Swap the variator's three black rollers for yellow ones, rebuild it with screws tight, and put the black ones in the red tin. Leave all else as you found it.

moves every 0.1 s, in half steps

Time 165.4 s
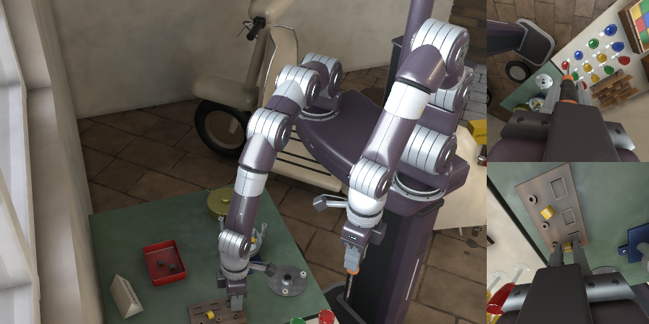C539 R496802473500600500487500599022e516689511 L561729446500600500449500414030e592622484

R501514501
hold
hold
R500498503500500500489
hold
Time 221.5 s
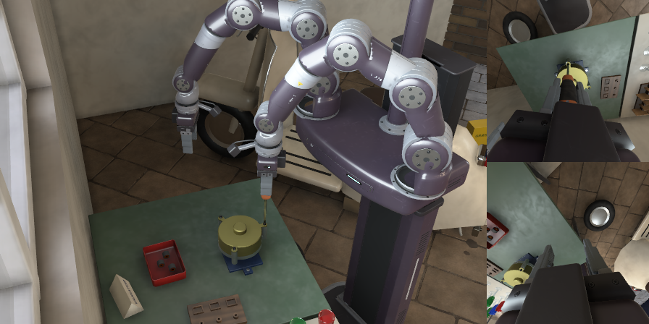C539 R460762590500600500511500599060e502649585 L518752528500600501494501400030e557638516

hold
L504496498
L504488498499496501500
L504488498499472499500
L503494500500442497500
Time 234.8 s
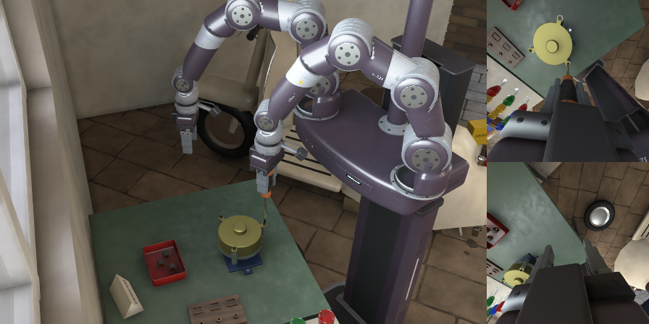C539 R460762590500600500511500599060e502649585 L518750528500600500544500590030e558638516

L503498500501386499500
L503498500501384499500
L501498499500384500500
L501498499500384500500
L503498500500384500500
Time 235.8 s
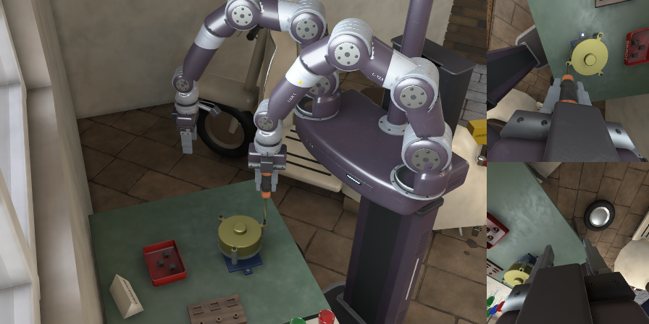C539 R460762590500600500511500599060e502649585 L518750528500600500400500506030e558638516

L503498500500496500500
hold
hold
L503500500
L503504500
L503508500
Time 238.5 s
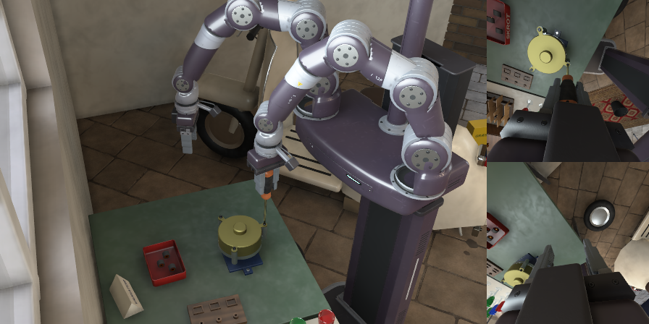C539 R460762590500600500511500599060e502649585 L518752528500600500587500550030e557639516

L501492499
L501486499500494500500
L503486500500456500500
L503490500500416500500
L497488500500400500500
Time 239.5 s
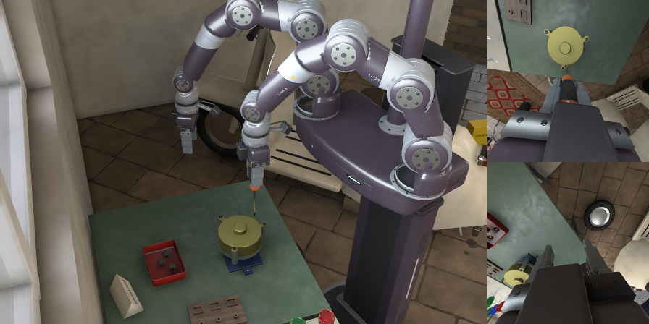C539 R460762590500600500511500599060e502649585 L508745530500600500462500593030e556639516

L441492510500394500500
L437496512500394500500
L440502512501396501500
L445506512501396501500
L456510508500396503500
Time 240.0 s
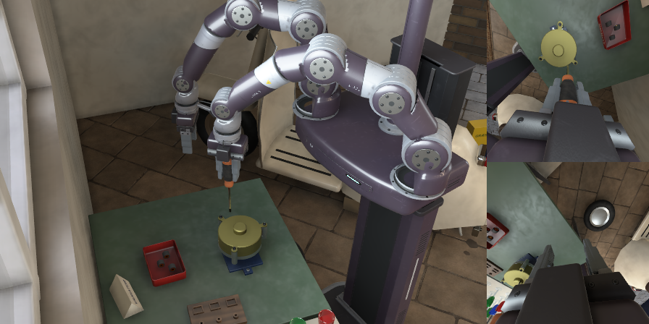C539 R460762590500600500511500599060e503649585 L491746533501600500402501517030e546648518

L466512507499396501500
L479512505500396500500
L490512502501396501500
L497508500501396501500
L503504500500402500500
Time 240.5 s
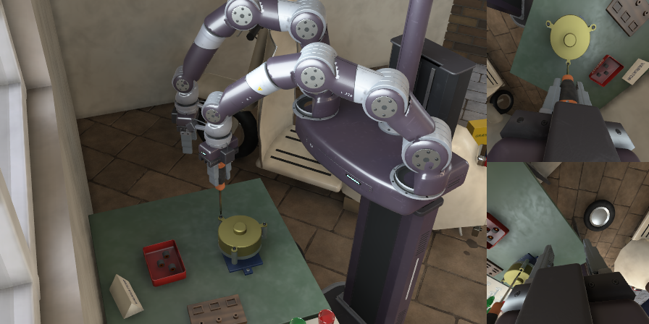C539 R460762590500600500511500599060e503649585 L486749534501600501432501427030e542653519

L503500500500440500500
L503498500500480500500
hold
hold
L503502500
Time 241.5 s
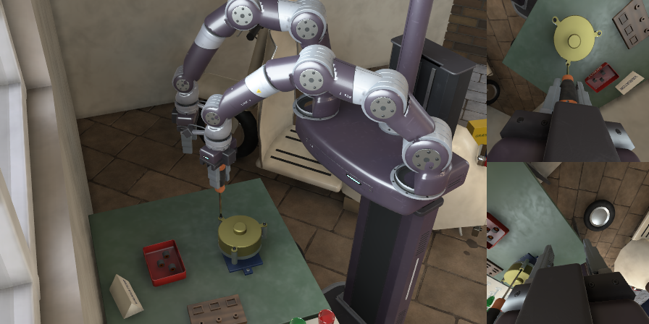C539 R460762590500600500511500599060e503649585 L486751534501600500434500425030e541655519

L501502501500584503500
L501502501501602501500
L501502501501610501500
L501502501501610501500
L503502503500610503500
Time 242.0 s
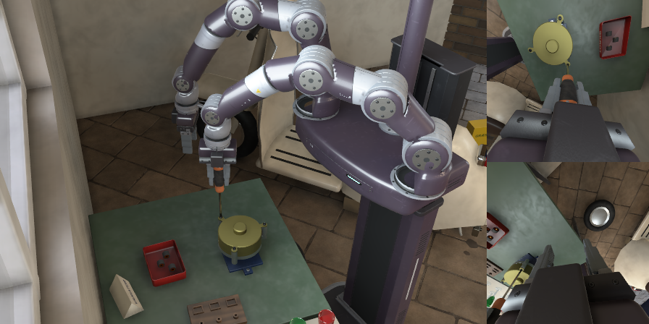C539 R460762590500600500511500599060e502649585 L486751534501600499401501513030e541655519

L504502504500610503500
L503502503501612501500
L504502501501612501500
L504502501501610501500
L506502503500610500500
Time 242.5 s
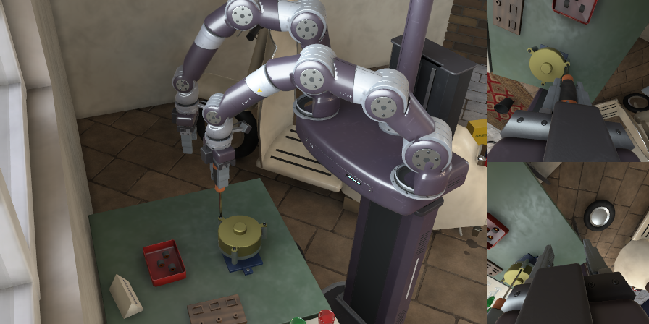C539 R460762590500600500511500599060e502649585 L486751535500600499462501592030e541655519

L506502503500610500500
L507502501500612500500
L506502500500612500500
L506502500500610500500
L507502498500610500500
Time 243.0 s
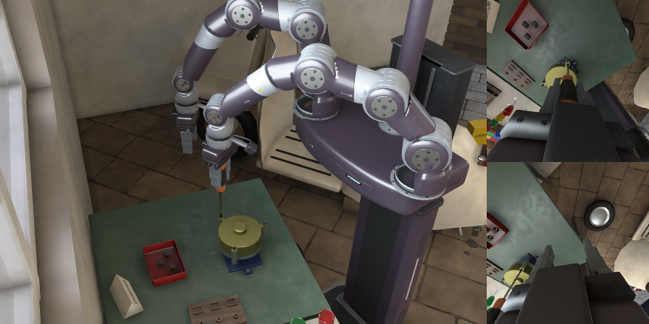C539 R460762590500600500511500599060e502649585 L487751535499600500562501579030e542655519

L507504498500610500500
L504504498500612500500
L504504498499612499500
L504504498500610500500
L506504497500610500500
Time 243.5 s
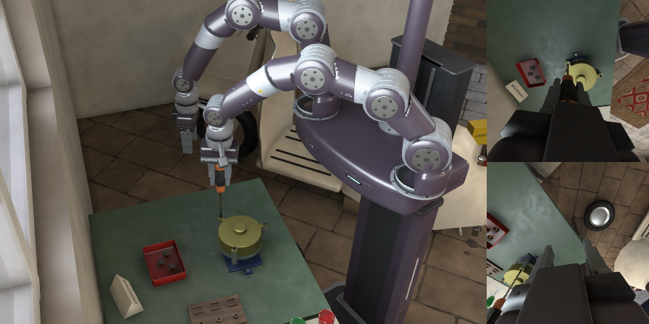C539 R460762590500600500511500599060e502649585 L487751534500600501599500485030e542655519

L506504497499610501500
L503504497499610501500
L503504497499612501500
L503504497499612501500
L501504499499610501500
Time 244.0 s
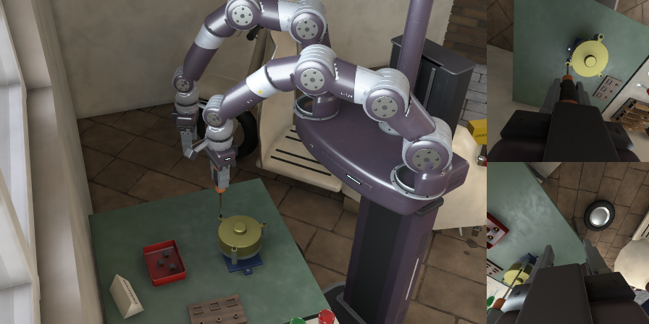C539 R460762590500600500511500599060e502649585 L487751534500600501536500407030e541655519

L501504499499604501500
L501504499499564501500
L503504497500522500500
hold
hold
L503496500
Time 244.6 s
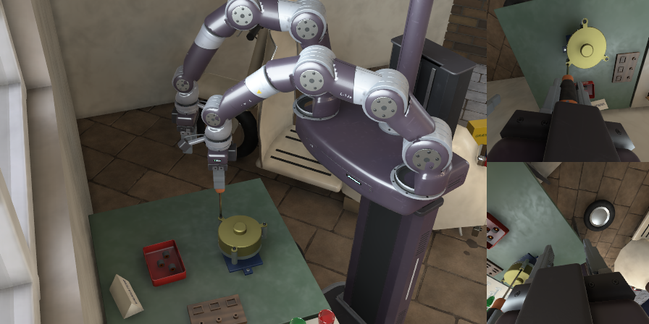C539 R460762590500600500511500599060e502649585 L486751534501600501498501400030e541655519

L503490500499496501500
L504488498499472501500
L506492500500442500500
L506496500500414500500
L504498501500394500500
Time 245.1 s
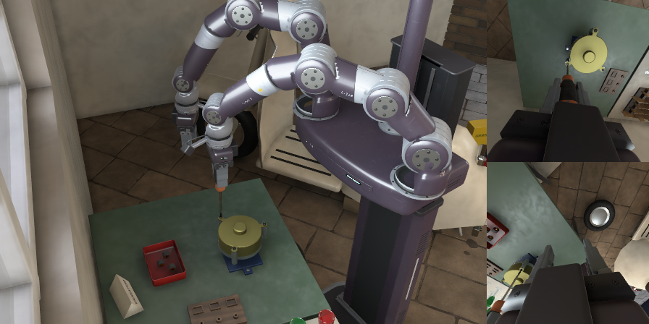C539 R460762590500600500511500599060e503649585 L487750534500600500539500408030e542654519

L504498501501386499500
L504498501501386499500
L504498501500386500500
L504498501500384500500
L503498503500384500500
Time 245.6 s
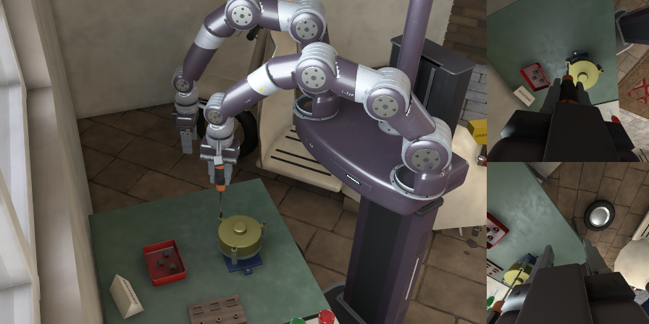C539 R460762590500600500511500599060e503649585 L487750535499600500600501493030e542654519

L501498501500384497500
L501498501501384499500
L501498501500384500500
L503496500500384500500
L501496499501384499500
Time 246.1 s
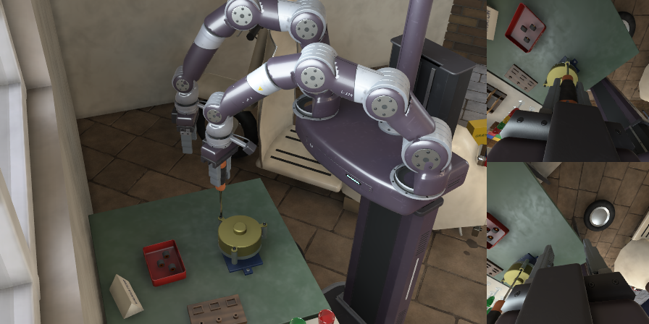C539 R460762590500600500511500599060e503649585 L487750535500600499551501586030e542654519

L501498499501384499500
L501498499500384500500
L500498500500386500500
L501498499500386500500
L503498497500384500500
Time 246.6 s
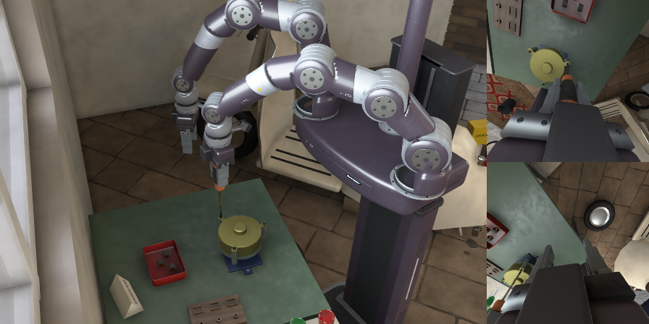C539 R460762590500600500511500599060e503649585 L486750535500600499446501584030e541655519

L503496497500384500500
L503496500500384500500
L503498500500392500500
L503498497501434501500
L503498497501478501500
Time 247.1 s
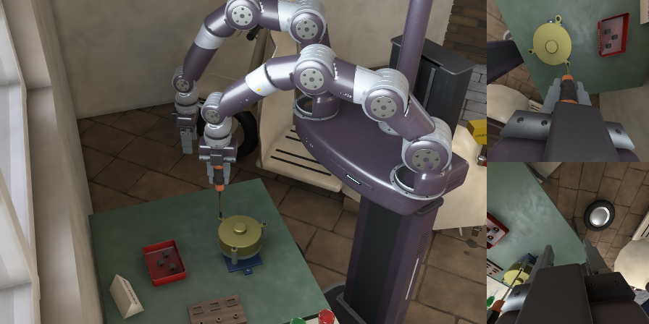C539 R460762590500600500511500599060e503649585 L486750534500600500400500504030e541655519

L503498500500496500500
hold
hold
L504498498
L504500498
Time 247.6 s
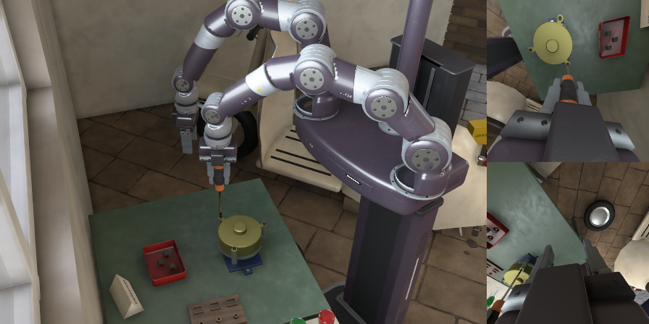C539 R460762590500600500511500599060e503649585 L486750534500600500400500502030e541655519

L504506498
L504508498500504500500
L503504500500528500500
L504502501500558500500
L504502501500588500500
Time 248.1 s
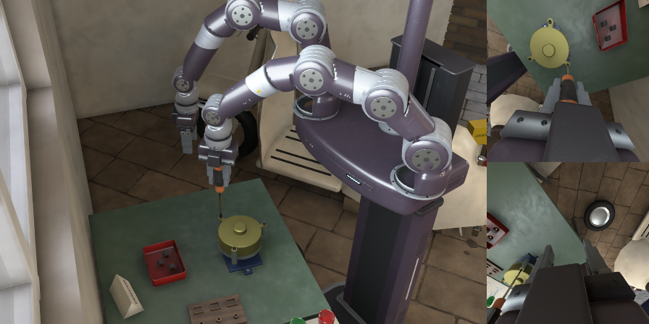C539 R460762590500600500511500599060e503649585 L486751534500600499405500533030e541655519

L504502501500608500500
L504502501500616500500
L504502501500616500500
L506502500500616500500
L507502501500618500500
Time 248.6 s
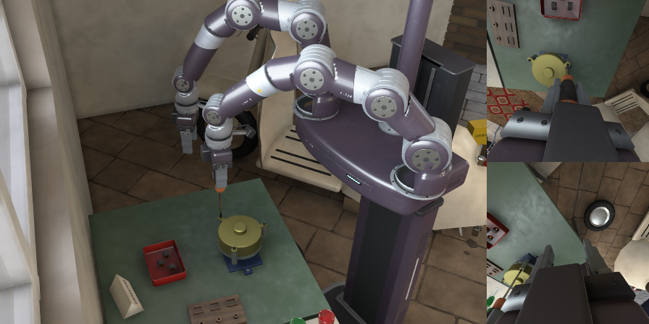C539 R460762590500600500511500599060e502649585 L486751535499600499486501599030e541655519

L506502500500618500500
L506502500500618500500
L507502498500616500500
L507502498500616500500
L507502498500618500500
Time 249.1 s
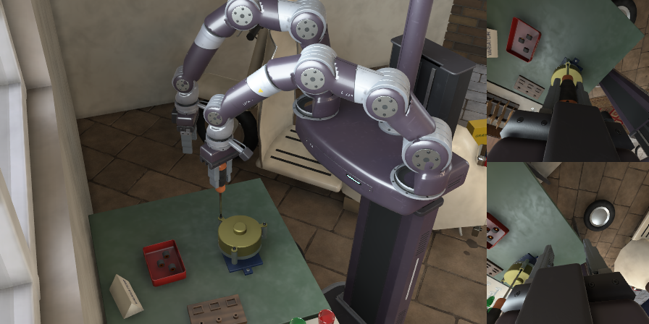C539 R460762590500600500511500599060e502649585 L487751535499600500582501557030e542655519

L507502498500618500500
L506502497500618500500
L504502498500616500500
L504502498499616501500
L504502498499618501500
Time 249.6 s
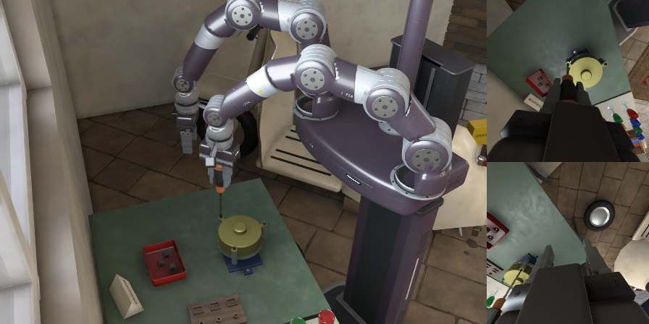C539 R460762590500600500511500599060e503649585 L487751534500600501587501451030e542655519

L504502498499618501500
L503502497500618500500
L503502497500618500500
L503502497499608501500
L504502498499568501500
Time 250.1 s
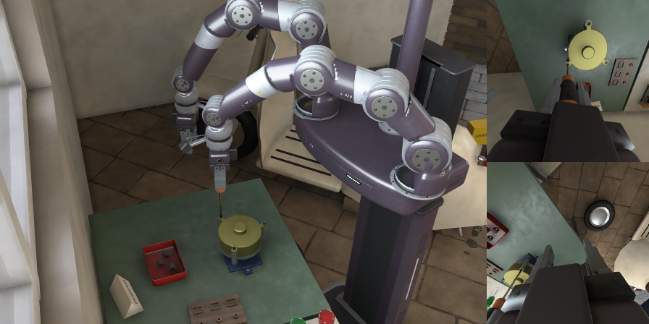C539 R460762590500600500511500599060e503649585 L487751534500600500502500400030e541655519

L504502498500524500500
hold
hold
L504494498
L504488498500496500500
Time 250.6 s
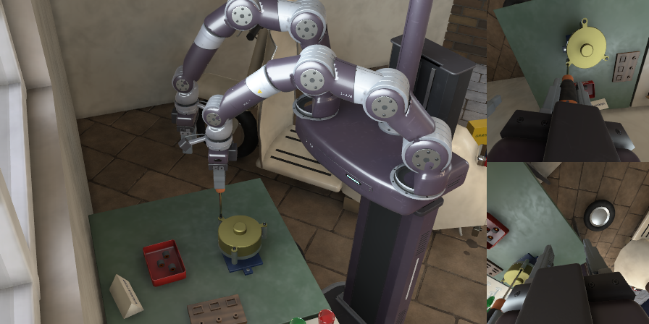C539 R460762590500600500511500599060e503649585 L487751534500600501498501400030e541655519

L504488498500472500500
L506494500500442500500
L504498501500414500500
L503498500499394499500
L503498500500386497500
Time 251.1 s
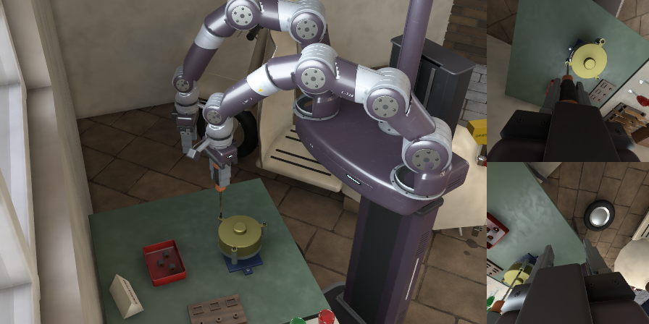C539 R460762590500600500511500599060e503649585 L487750534500600500566500425030e542654519

L504498501500386500500
L504498501500386500500
L504498501500384500500
L503498500500384500500
L503498500501384499500
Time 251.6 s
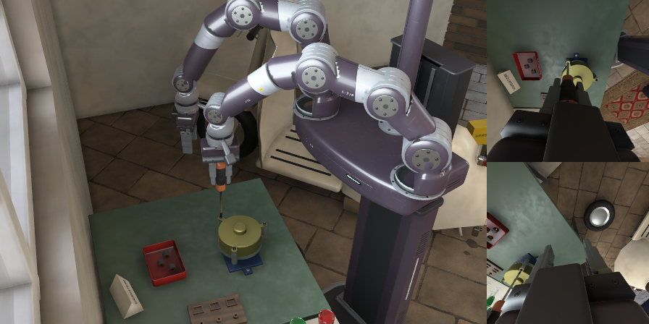C539 R460762590500600500511500599060e503649585 L487750535499600500597501525030e542654519

L501498501501384499500
L501498501500384500500
L503498500500384500500
L503496500501384499500
L503496500501384499500
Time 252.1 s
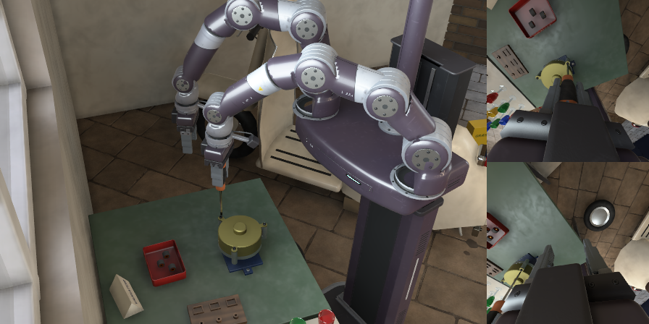C539 R460762590500600500511500599060e503649585 L487750535500600500520500598030e542654519

L501498499500384500500
L501498499500386500500
L501498499500386500500
L501498499500384500500
L501498499500384500500
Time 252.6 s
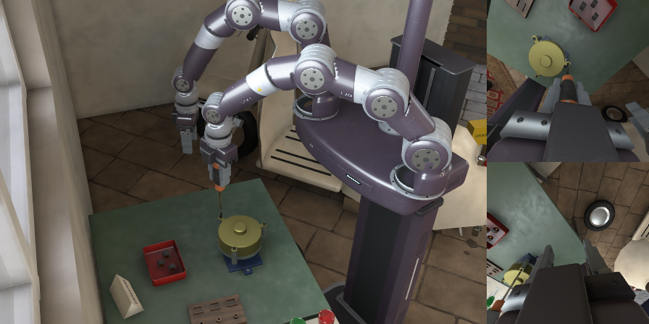C539 R460762590500600500511500599060e503649585 L486750535500600499421501562030e542655519

L503496497501384501500
L504496498501392501500
L503498500501434499500
L503498500500478500500
hold
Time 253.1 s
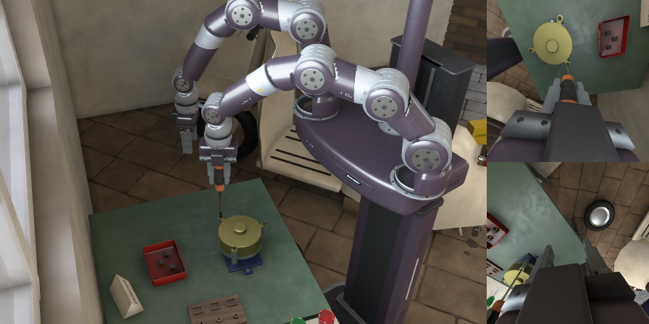C539 R460762590500600500511500599060e503649585 L486750534500600500400500503030e542655519

L503498500500500500500
hold
hold
L504498498
L504500498
L504504498
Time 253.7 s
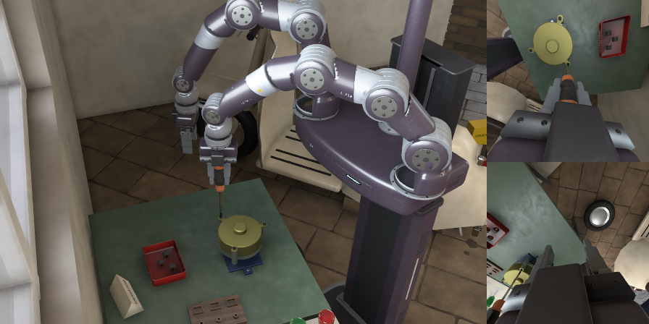C539 R460762590500600500511500599060e503649585 L486751534500600500400500503030e541655519

L504508498500504500500
L503506500500528500500
L504502501500558500500
L504502501500586500500
L504502501500606500500
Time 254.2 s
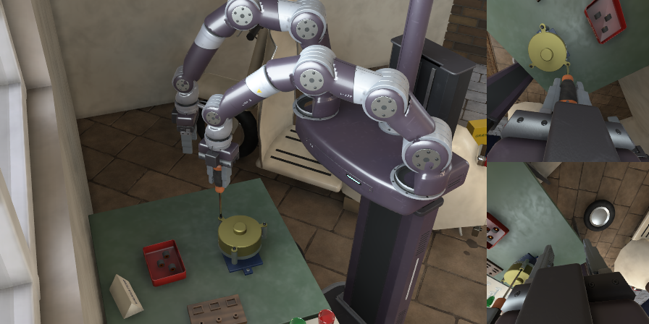C539 R460762590500600500511500599060e503649585 L486751534500600499415500552030e541655519

L504502501500614500500
L506502500500618500500
L506502500500618500500
L506502500500616500500
L506502500500616500500
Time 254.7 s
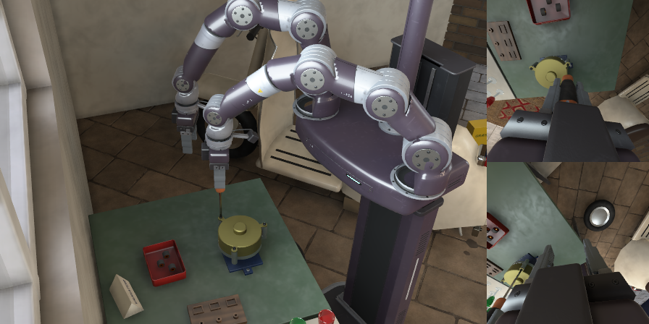C539 R460762590500600500511500599060e502649585 L486751535499600500508500600030e542655519

L506502500500618500500
L506502500500618500500
L507502498500618500500
L507502498499616501500
L507502498499616501500
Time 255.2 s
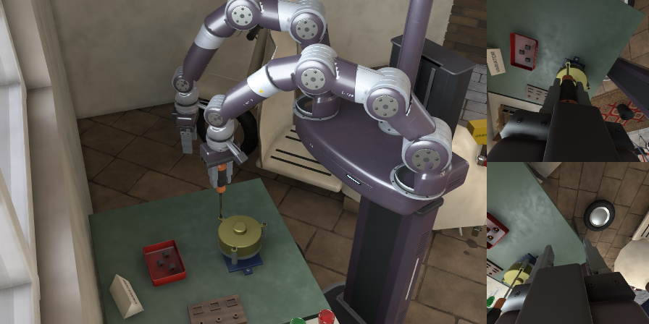C539 R460762590500600500511500599060e503649585 L487751535499600500593501536030e542655519

L506502497499618499500
L504502498499616499500
L506502497499616501500
L506502497499618501500
L503502497500618500500
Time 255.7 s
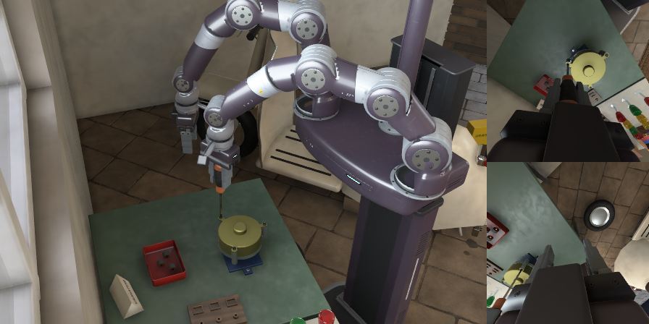C539 R460762590500600500511500599060e503649585 L487752534500600501573501432030e542655519

L503502497499616499500
L504502498499616501500
L504502498499608501500
L504502498500568500500
L504502498500524500500
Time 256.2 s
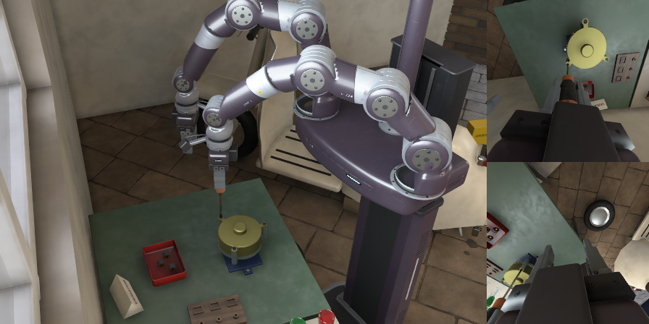C539 R460762590500600500511500599060e503649585 L487752534500600501498501400030e541655519

hold
hold
L504494498
L504488498500496500500
L504488498499472499500
L504492498499442499500
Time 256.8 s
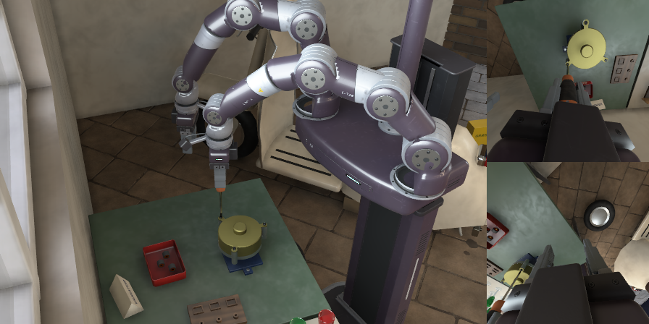C539 R460762590500600500511500599060e503649585 L487750534500600500507500400030e542654519

L503496500500414500500
L503498500500394500500
L504498501500388500500
L504498501500386500500
L504498501501384499500
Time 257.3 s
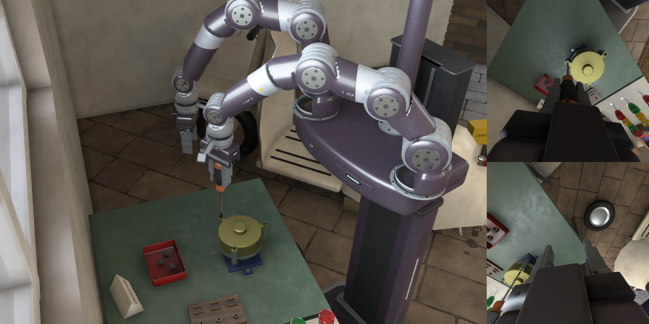C539 R460762590500600500511500599060e503649585 L487750534500600500586500450030e542654519

L504498501501384499500
L501498501500384500500
L501496501500384500500
L503496500500386500500
L503498500501386499500
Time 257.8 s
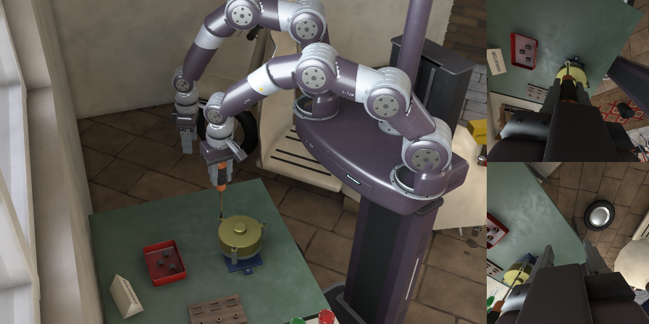C539 R460762590500600500511500599060e503649585 L487750535499600500584501555030e542654519

L503498500501384499500
L501498499500384500500
L501498499500384500500
L501498501501384499500
L503498500501384499500
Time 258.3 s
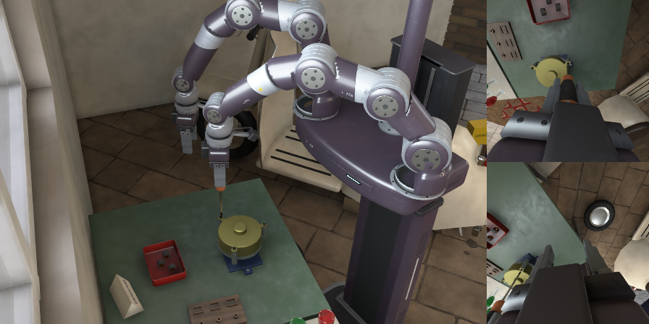C539 R460762590500600500511500599060e503649585 L487750535500600500488500599030e542654519

L501498499500384500500
L501498499500384500500
L504498498500384500500
L503496497500384500500
L503496497500392500500
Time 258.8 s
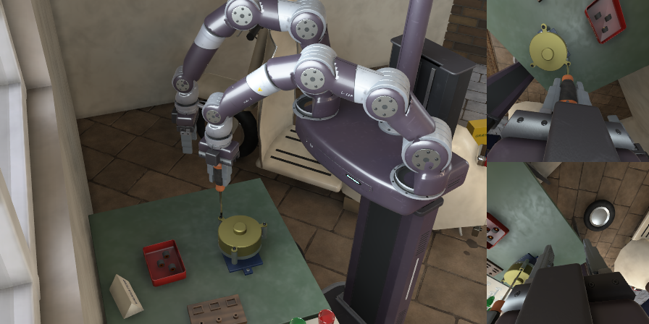C539 R460762590500600500511500599060e503649585 L486750534500600499405500532030e542655519

L503498500500434500500
hold
hold
L504498498500500500500
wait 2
L503500500
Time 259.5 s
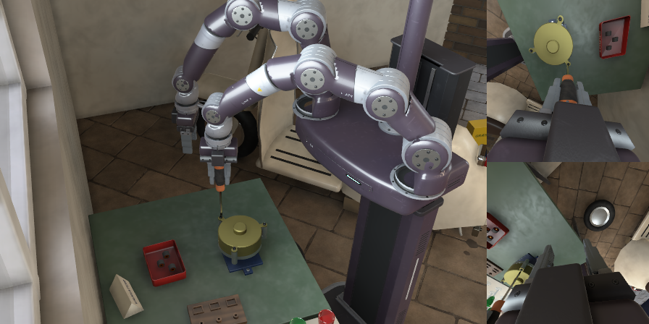C539 R460762590500600500511500599060e503649585 L486750534501600499400501503030e542655519

L501502501
L501506501
L503508500501504501500
L504506498501528501500
L503502500500558500500
